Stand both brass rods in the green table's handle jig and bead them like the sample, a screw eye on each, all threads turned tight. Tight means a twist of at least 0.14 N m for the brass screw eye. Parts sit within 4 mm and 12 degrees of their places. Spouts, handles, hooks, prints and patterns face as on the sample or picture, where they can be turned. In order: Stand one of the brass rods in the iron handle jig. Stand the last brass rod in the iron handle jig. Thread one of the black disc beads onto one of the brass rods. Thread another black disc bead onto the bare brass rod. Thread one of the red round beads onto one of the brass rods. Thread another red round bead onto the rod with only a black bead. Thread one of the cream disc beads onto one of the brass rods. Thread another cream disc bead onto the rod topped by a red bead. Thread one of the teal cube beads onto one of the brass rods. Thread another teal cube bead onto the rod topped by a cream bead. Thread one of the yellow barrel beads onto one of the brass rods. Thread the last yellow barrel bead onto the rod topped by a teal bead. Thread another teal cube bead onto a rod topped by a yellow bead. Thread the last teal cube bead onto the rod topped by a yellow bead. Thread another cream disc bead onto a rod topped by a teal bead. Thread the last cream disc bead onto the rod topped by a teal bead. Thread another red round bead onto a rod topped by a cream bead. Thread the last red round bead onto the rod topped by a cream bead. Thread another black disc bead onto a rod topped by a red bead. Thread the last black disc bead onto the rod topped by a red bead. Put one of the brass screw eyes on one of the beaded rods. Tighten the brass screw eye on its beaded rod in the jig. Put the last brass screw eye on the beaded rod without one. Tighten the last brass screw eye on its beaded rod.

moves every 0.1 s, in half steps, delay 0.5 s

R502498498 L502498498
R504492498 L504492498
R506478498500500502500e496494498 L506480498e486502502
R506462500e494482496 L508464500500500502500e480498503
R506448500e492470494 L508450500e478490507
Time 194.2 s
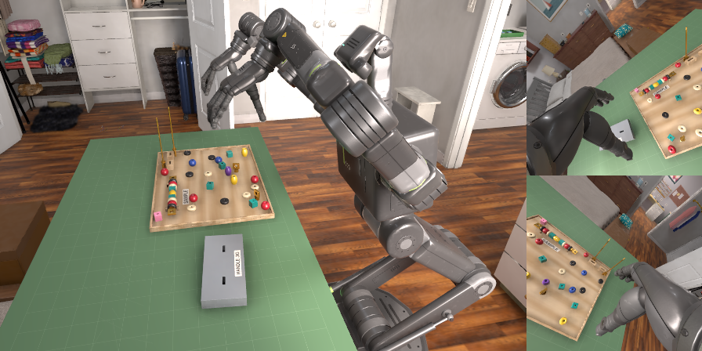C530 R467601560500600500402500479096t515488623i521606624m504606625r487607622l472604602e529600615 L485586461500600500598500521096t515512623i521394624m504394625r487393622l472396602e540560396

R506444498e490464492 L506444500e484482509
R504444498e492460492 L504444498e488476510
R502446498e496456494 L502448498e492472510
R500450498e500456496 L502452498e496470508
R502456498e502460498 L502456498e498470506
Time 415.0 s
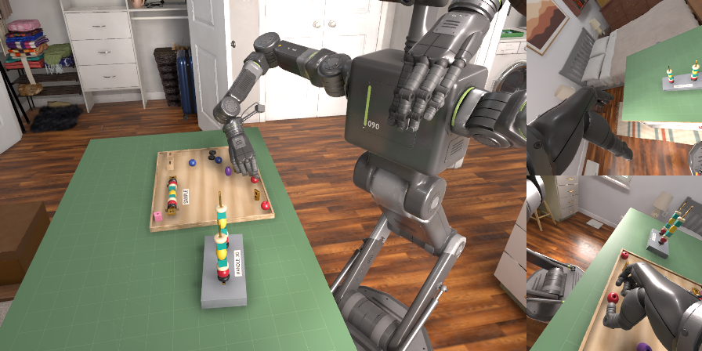C530 R494654511530595505519499402022t516521607i517573608m506543574r490540566l478539560e505575592 L559553386500600500577500564096t515512623i521394624m504394625r487393622l472396602e636544367

hold
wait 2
R498508498
R498518498
R498526500
R498528500
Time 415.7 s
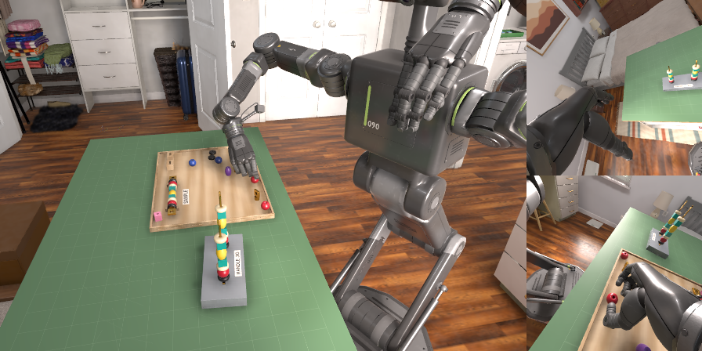C530 R494654510530595505519500402022t516521607i517573608m506543574r490540566l478539560e505576591 L559553386500600500577500564096t515512623i521394624m504394625r487393622l472396602e636544367

R500522500
R500516498
hold
hold
hold
Rt500503500i500497500
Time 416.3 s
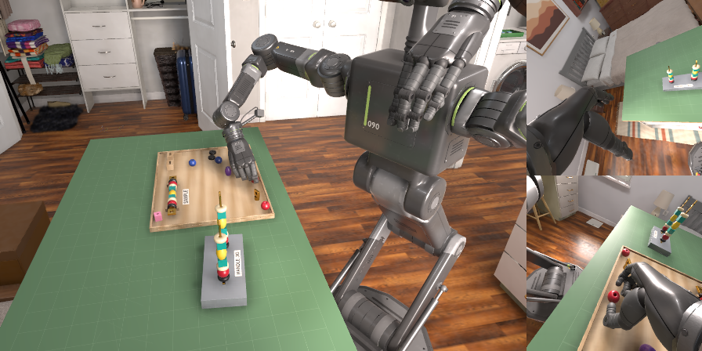C530 R493658510530595505519500402022t516521607i517573608m506543574r490540566l478539560e503577590 L559553386500600500577500564096t515512623i521394624m504394625r487393622l472396602e636544367

Rt501505500i501494500
hold
Ri501494500
Ri500495500
Rt500502500i500494500
Rt500499499i500499499
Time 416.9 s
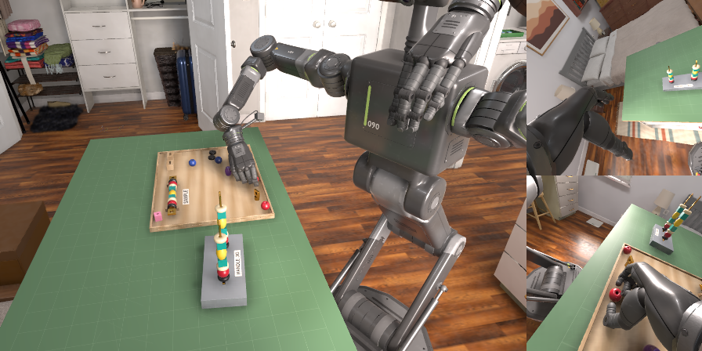C530 R494660510530595505519500402021t516522607i517572608m506543574r490540566l478539560e503578590 L559553386500600500577500564096t515512623i521394624m504394625r487393622l472396602e636544367

Rt500501498i501498498m500500499r500500499l500500499
R498498498t500503498i501497497m500500497r500500497l501500497
R498482498i500497499
R498464496i500496499m500500497r500500497l501501497
R493446480500504500500m500500497r500500497l501500497
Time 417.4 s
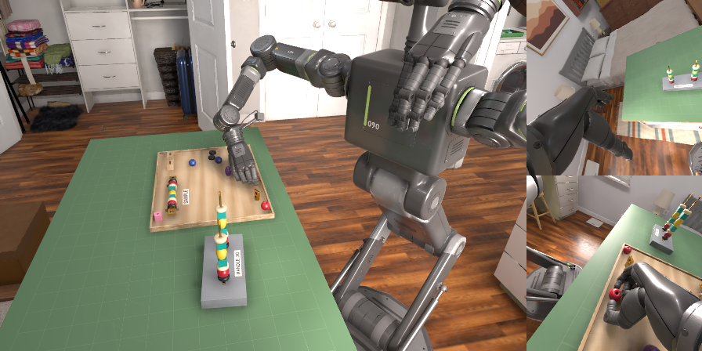C530 R494660510530595505519500402012t517526607i517564609m506543574r490540566l478539560e503577590 L559553386500600500577500564096t515512623i521394624m504394625r487393622l472396602e636544367

R485440458500512500500m500500497l500500498
R476440431500520500500m500500497r500500497l500500498
R471444413500524500500
R467448401500526500500m500500497r499501498l500501498
R463446399500528500500
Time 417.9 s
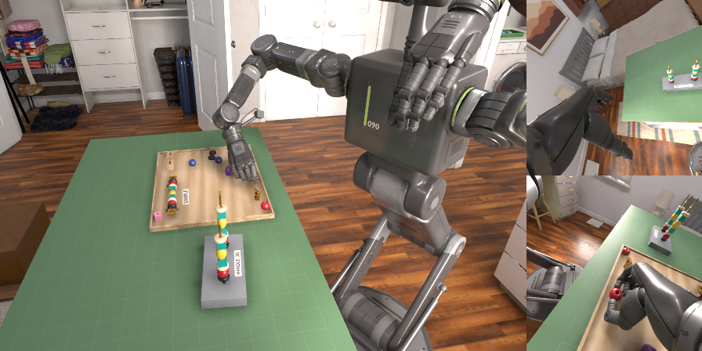C530 R493657510530595505519500402011t517528606i518564608m506543571r490540562l479539557e504577590 L559553386500600500577500564096t515512623i521394624m504394625r487393622l472396602e636544367

R465446399500530500500
R465446403500530500500m500501499r500502499l500501499e452518444
R467448403500528500500e450510436
R467448403500528500500e450504430
R469448403500528500500
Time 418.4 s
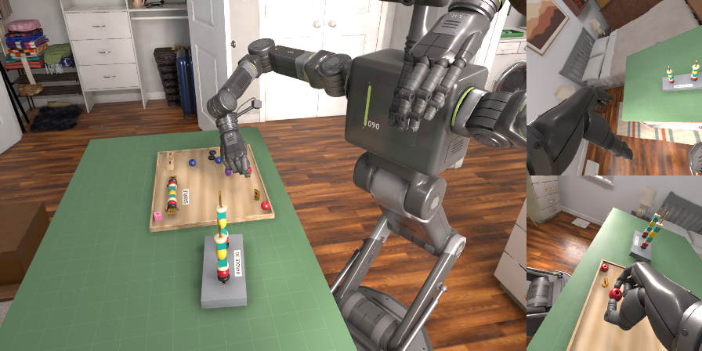C530 R488643494530595501504500400011t517528606i518563608m506543566r490541559l479540553e499580586 L559553386500600500577500564096t515512623i521394624m504394625r487393622l472396602e636544367

R467446403500528500500
R467446401498528500500
R467448401498530500500
R467448403500530500500
R469448401500530500500
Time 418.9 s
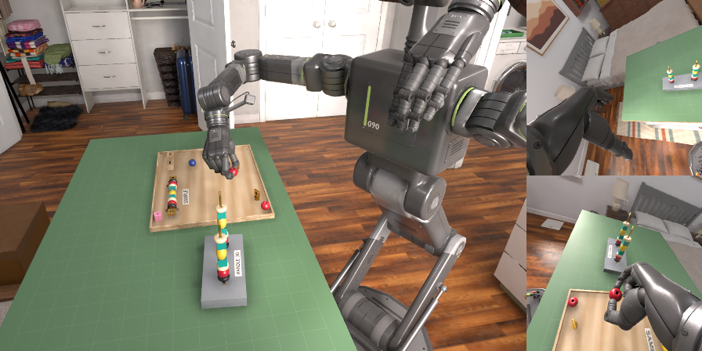C530 R479631470530595494480500402011t517528606i518563608m506544564r490543557l478541552e487584572 L559553386500600500577500564096t515512623i521394624m504394625r487393622l472396602e636544367

R479454399500528502500
R491462394500530502500e481476397
R507476390500530502500e487476396
R521486391498530500500e495482394
R529496399498524500500e501488398
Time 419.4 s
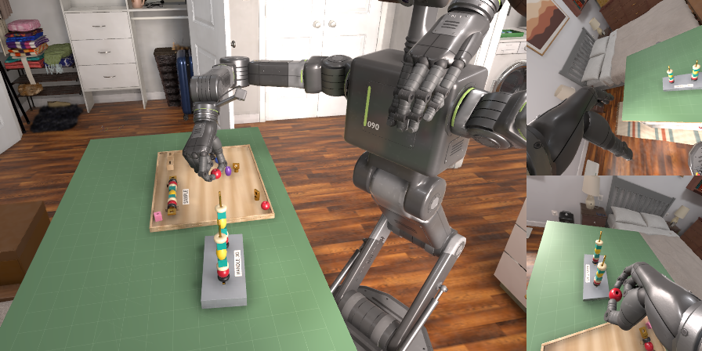C530 R471618446528595487458500409011t517528606i518563608m506544564r490543557l478541552e476584552 L559553386500600500577500564096t515512623i521394624m504394625r487393622l472396602e636544367

R531498409498520500500
R524506427500512502500
R520502445
R511502470500502500500
hold
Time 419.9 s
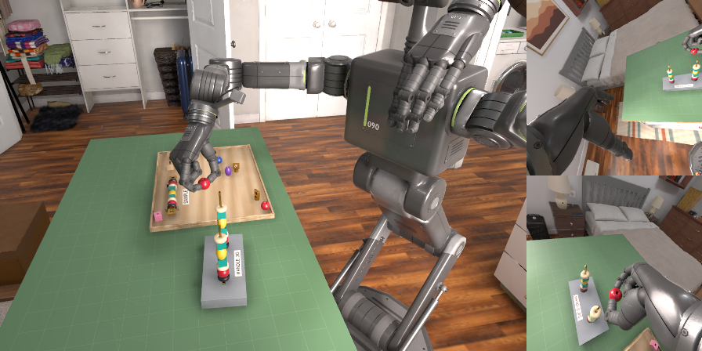C530 R469611420524595481437501422011t517528606i518563608m506544564r490543557l478541552e472579527 L559553386500600500577500564096t515512623i521394624m504394625r487393622l472396602e636544367

hold
hold
hold
hold
hold
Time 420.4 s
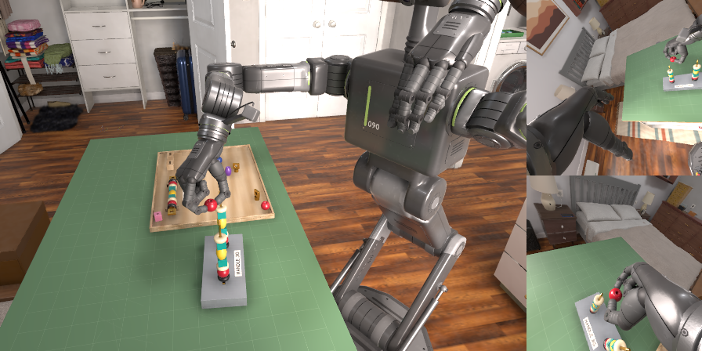C530 R475611403522595479430500428011t517528606i518563608m506544564r490543557l478541552e474578510 L559553385500600500577500564096t515512623i521394624m504394625r487393622l472396602e636544367

R500498506
R500498508
hold
hold
hold
R512500490
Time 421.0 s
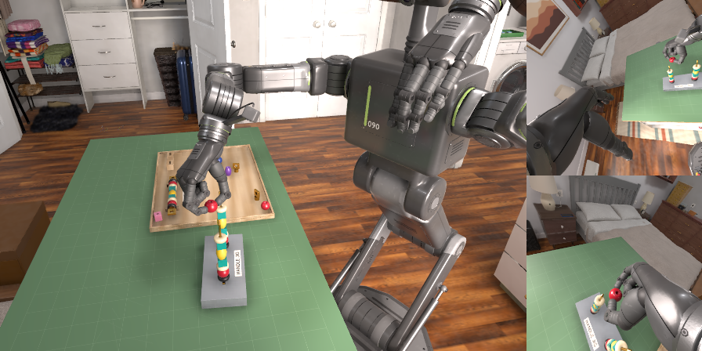C530 R475612403522595479430500429011t517528606i518563608m506544564r490543557l478541552e474578510 L559553386500600500577500564096t515512623i521394624m504394625r487393622l472396602e636544367

R523504479
R525506477
R516508485
R508508492
R504510500
R500510502
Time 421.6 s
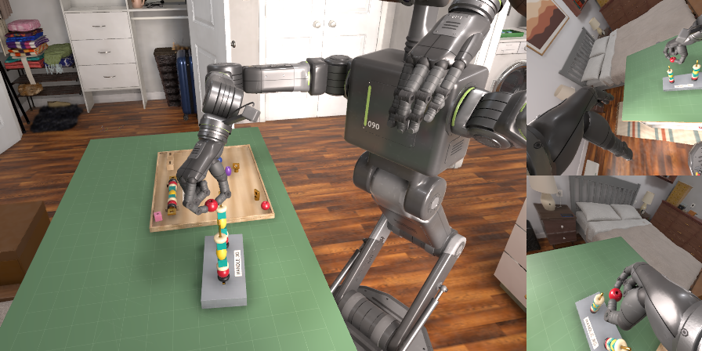C530 R475612403522595479430500429011t517528606i518563608m506544564r490543557l478541552e474578510 L559553386500600500577500564096t515512623i521394624m504394625r487393622l472396602e636544367

R500512504
R500510502
hold
hold
hold
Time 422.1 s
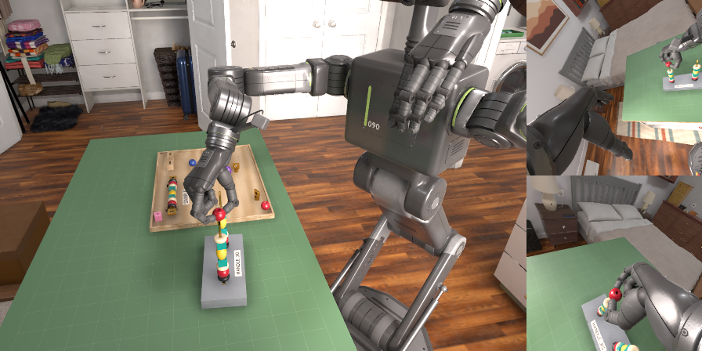C530 R479614399522595479430501429011t517528606i518563608m506544564r490543557l478541552e475579506 L559553385500600500577500564096t515512623i521394624m504394625r487393622l472396602e636544367

R500510504
R500524504
R500534504e500514502
R500530502e500510502
R500520502
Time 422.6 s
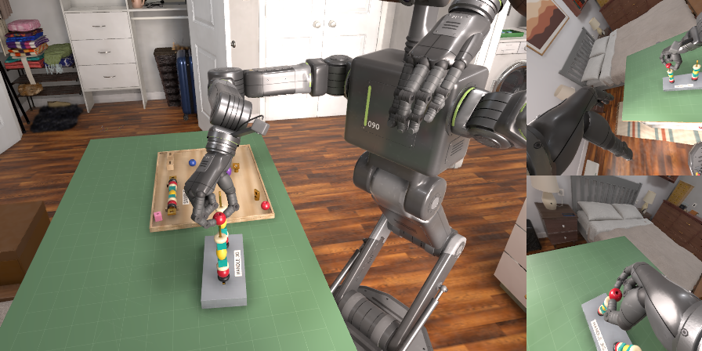C530 R479616399522595479430501429011t517528606i518563608m506544564r490543557l478541552e475580506 L559553386500600500577500564096t515512623i521394624m504394625r487393622l472396602e636544367

hold
hold
hold
R500500504t500501500i500497499
Rt499500500i500499500
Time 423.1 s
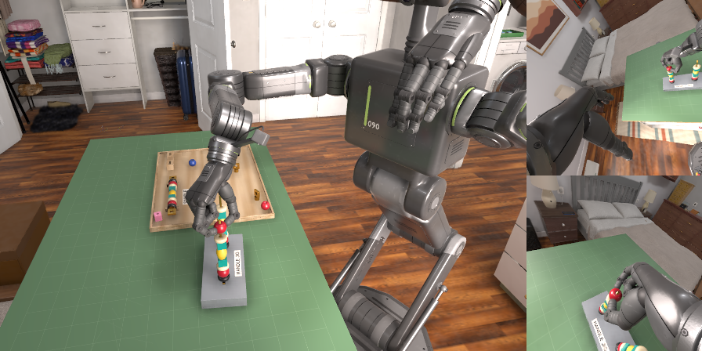C530 R479622399522595479430501428011t517528606i518563608m506544564r490543557l478541552e475582506 L559553386500600500577500564096t515512623i521394624m504394625r487393622l472396602e636544367

R500504504t500499500i500501500
R500504502t500498500i500502500
R500504502t500497500i500502499
R496500504t500497500i500503500
R481484519t499495500i499507500m500499504r500500502l500500502
R469468537t499497500m500500506r500497504l500499503
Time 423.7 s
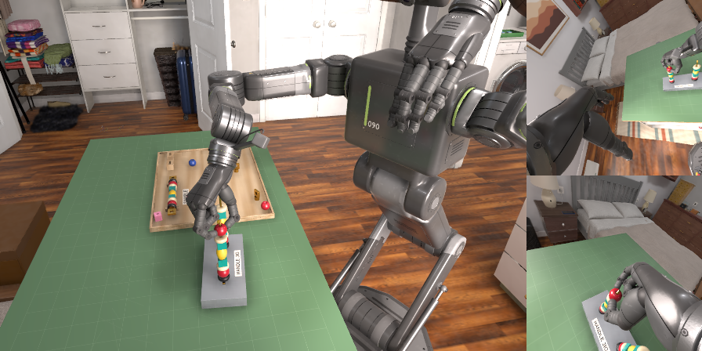C530 R479623399522595479430501429011t517528606i518564608m506544564r490543557l478541552e475583506 L559553386500600500577500564096t515512623i521394624m504394625r487393622l472396602e636544367

R474460557498490502500m500499507r500497504
R494466568498478502500m500500505r500500502l501498503
R520472569496468502500m500500504r500500502l501498503
R538478563496462502500r500500502l501499503
R550482560496458502500r500500502e496496562
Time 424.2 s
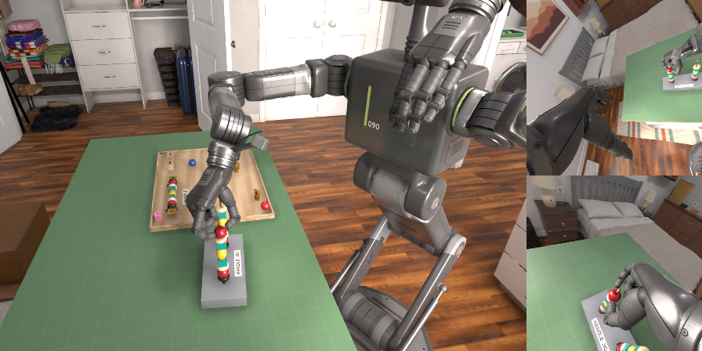C530 R478623400522595479430501428018t517523606i517569608m506544565r490543558l478541552e474583507 L559553385500600500577500564096t515512623i521394624m504394625r487393622l472396602e636544367

R552484558496458500500r500500502
R552484558496458500500r500500502l500500501
R550482558496460500500r500500502l500500501
R546488559496460502500
R542496559496458500500
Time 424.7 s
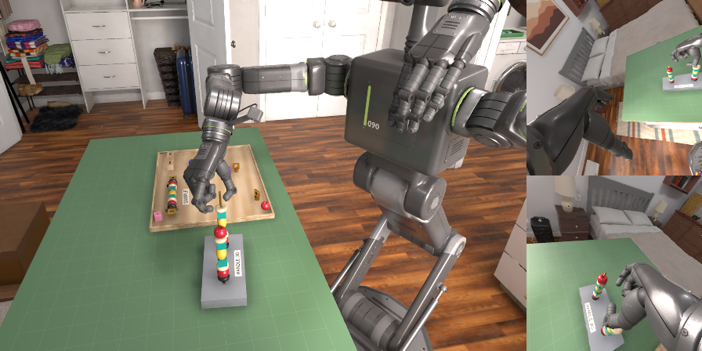C530 R479616414524595481444498417022t516521606i517573608m506544574r490540563l479538557e472582522 L559553386500600500577500564096t515512623i521394624m504394625r487393622l472396602e636544367

R536510557496458500500
R528522557496458500500
R518536557496458498500
R510544556496458498500
R506552554498458498500e511524532
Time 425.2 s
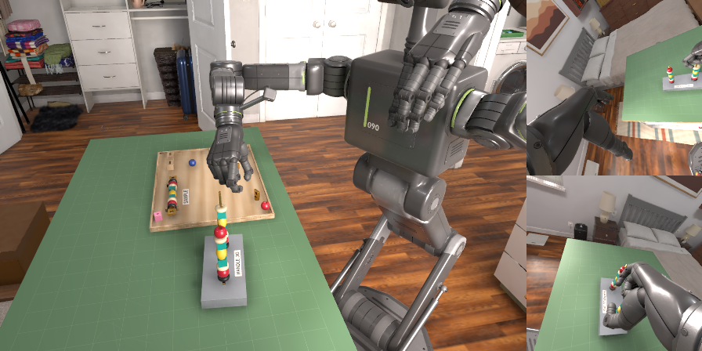C530 R491612428529595487475494403022t516521606i517573608m506544574r490540566l479539559e473582535 L559553386500600500577500564096t515512623i521394624m504394625r487393622l472396602e636544367

R506554554496460498500e511520528
R506558554496458498500
R506558556496458498500
R506554554496458500500
R506554554496460500500
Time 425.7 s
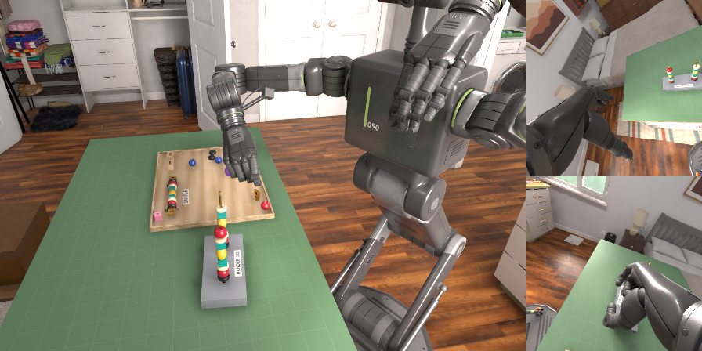C530 R498619442532594494510490401022t516521606i517573608m506544574r490540566l479539559e475588545 L559553386500600500577500564096t515512623i521394624m504394625r487393622l472396602e636544367

R506556554496458498500
R506556556496458498500
R506558554496460498500
R506558554498464500500
R507558546498474500500
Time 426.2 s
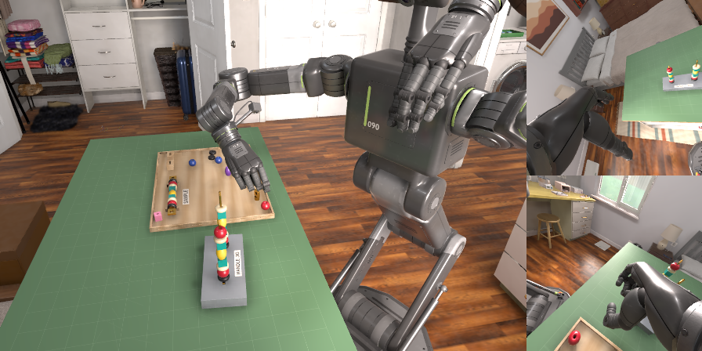C530 R500632455534594502542487410022t516521606i517573608m506544574r490540566l479539559e477594551 L559553386500600500577500564096t515512623i521394624m504394625r487393622l472396602e636544367

R509554538500484500500
R505536522
R502514510500498500500
hold
hold
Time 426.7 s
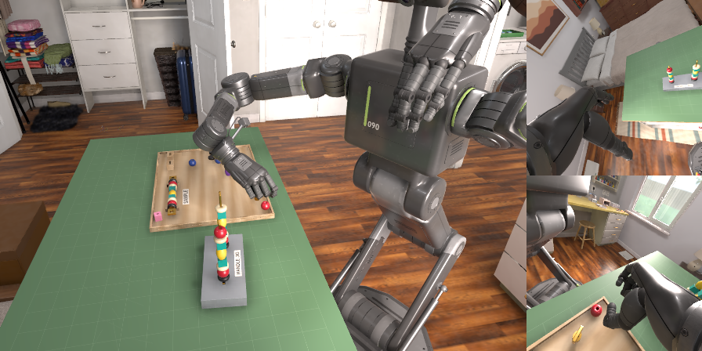C530 R501646469533594510569483429022t516521606i517573608m506544574r490540566l479539559e480599554 L559553386500600500577500564096t515512623i521394624m504394625r487393622l472396602e636544367

hold
hold
hold
R500500498
hold
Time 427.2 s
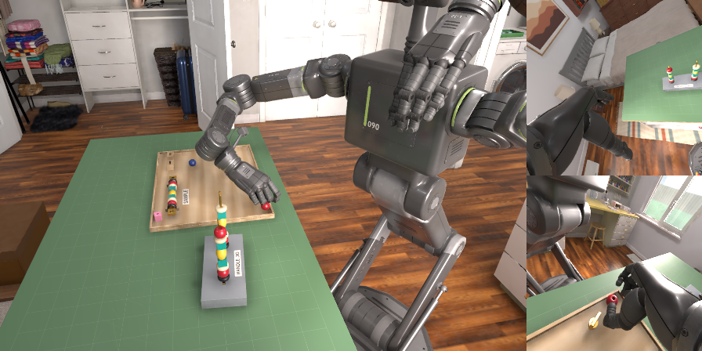C530 R502653474533594512574483435022t516521606i517573608m506544574r490540566l479539559e481601556 L559553386500600500577500564096t515512623i521394624m504394625r487393622l472396602e636544367

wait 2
R498508500
R498516498
R500524500e498502494
R500524500
R500520500
R500514500
R500508500
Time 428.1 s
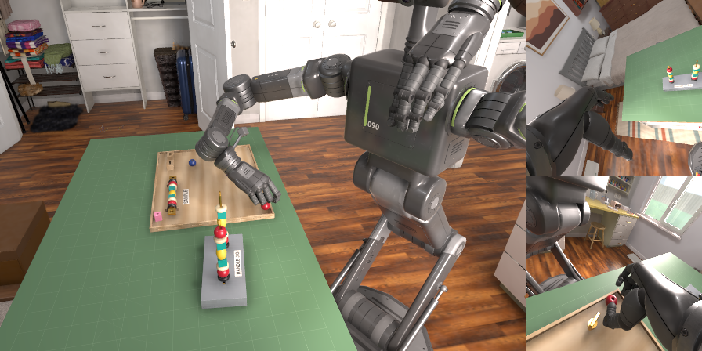C530 R502654474533594512574483435022t516521606i517573608m506544574r490540566l479539559e481601555 L559553386500600500577500564096t515512623i521394624m504394625r487393622l472396602e636544367

hold
hold
hold
Rt501505500i501495500
hold
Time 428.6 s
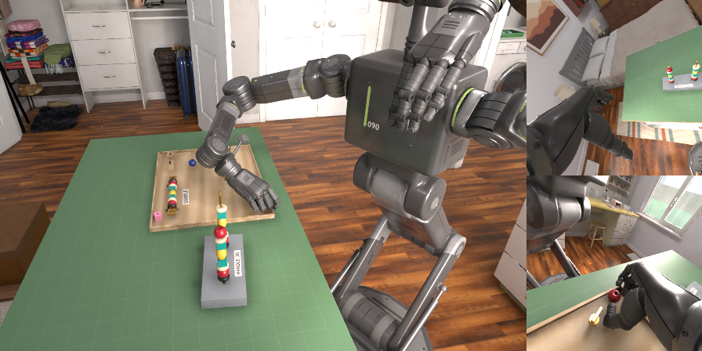C530 R502659473533594512574483435022t516521606i517573608m506544574r490540566l479539559e481603554 L559553386500600500577500564096t515512623i521394624m504394625r487393622l472396602e636544367

Ri501495500
Ri500495500
Rt500501500i500495500
Rt500502500i500495500
Rt500501500i500499500
Rt500501499i500498498m500500499r500500499l500501500
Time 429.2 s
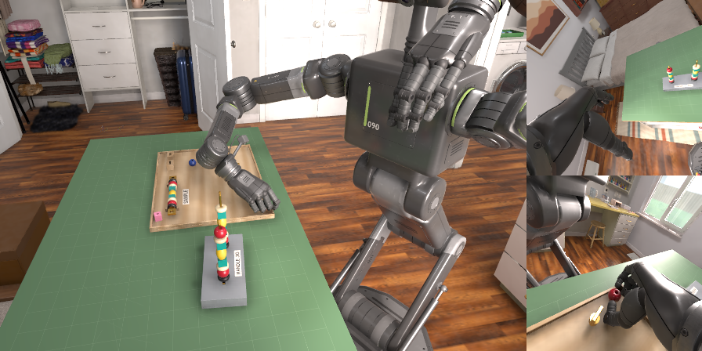C530 R502660473533594512574483435015t517525606i517568608m506544574r490540566l479539559e481603554 L559553386500600500577500564096t515512623i521394624m504394625r487393622l472396602e636544367

Rt501503499i501496498m500500497r500500497l501501498
Rt500502499
R500490502t500503499i501495499m500500497r500500497l501500497
R500470502m500500497r500500497
R492448492500504500500m500500497l500500498
R483432477500514500500m500500497r500500497l500500498
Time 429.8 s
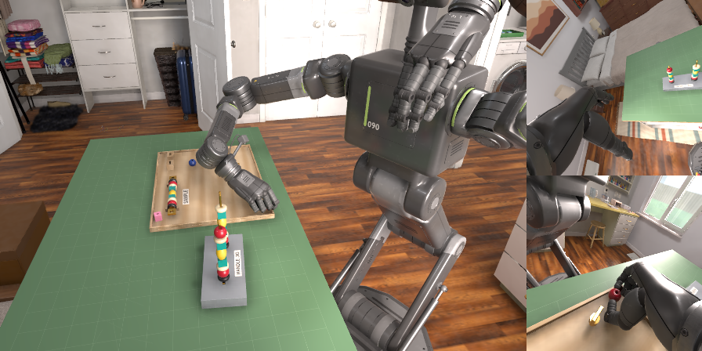C530 R502660473533594512574483435012t517527606i518564608m506544574r490541566l479539559e481603554 L559553386500600500577500564096t515512623i521394624m504394625r487393622l472396602e636544367

R469424461500526500500
R458422449500534500500m500500497r500501498l500501498
R450422440500540500500
R448422438500542500500
R450422438500544500500m500501499r499501499l500501499e489470484
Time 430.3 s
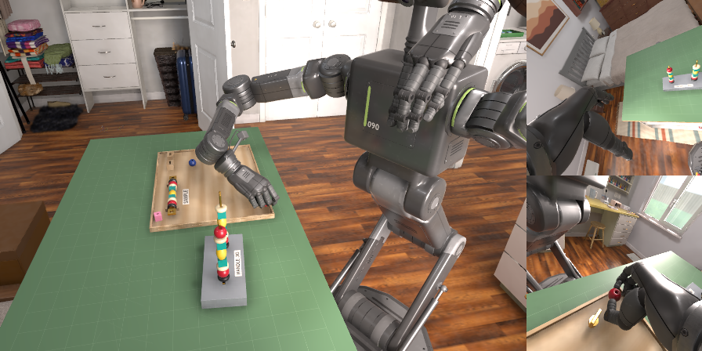C530 R502655473533594512573483434011t518528607i518564609m506544569r490540561l479539555e481601555 L559553386500600500577500564096t515512623i521394624m504394625r487393622l472396602e636544367

R450422438498542500500e489468484
R450422438498542500500
R450424438500542500500
R450424436500542500500
R448428436500544500500
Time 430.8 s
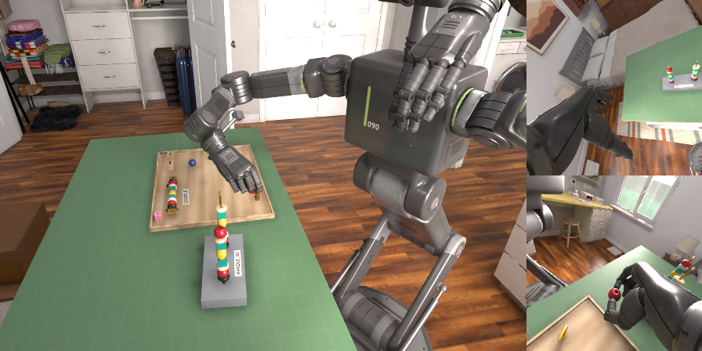C530 R492637461535594503552483416011t518528607i518564609m506544565r490541558l479540553e478596553 L559553386500600500577500564096t515512623i521394624m504394625r487393622l472396602e636544367

R448444432500542500500
R452466426500538502500
R466486427500530502500e492484452
R488498436498518502500e493488456
R503504456
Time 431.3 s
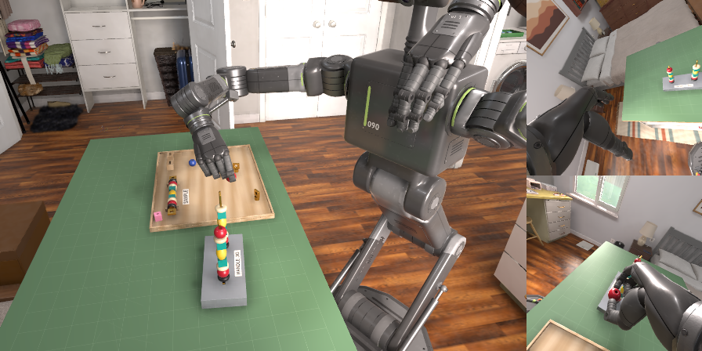C530 R480618446534594491520483404011t518528607i518564609m506545564r490542558l478541552e475589547 L559553386500600500577500564096t515512623i521394624m504394625r487393622l472396602e636544367

R509504478
hold
hold
hold
hold
